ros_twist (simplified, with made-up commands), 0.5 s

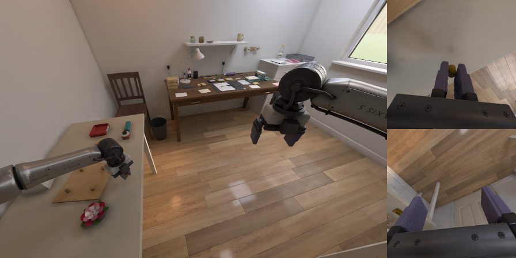R 555 -207 339, 0 0 -100, 0 -100 0, 94. L 557 366 54, 0 0 -100, 89 -45 0, 14. Base. Camera 245 8 615, 77 7 -63, 9 -100 0

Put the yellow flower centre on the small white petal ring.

right_twist: {linear: {x: 0.000, y: 0.000, z: 0.000}, angular: {x: 0.00, y: 0.00, z: 0.00}}
right_gripper: {position: 0.094}
left_twist: {linear: {x: -0.168, y: 0.057, z: 0.055}, angular: {x: 0.00, y: 0.00, z: 0.00}}
left_gripper: {position: 0.000}
cmd_vel: {linear: {x: 0.000, y: 0.000}, angular: {z: 0.000}}
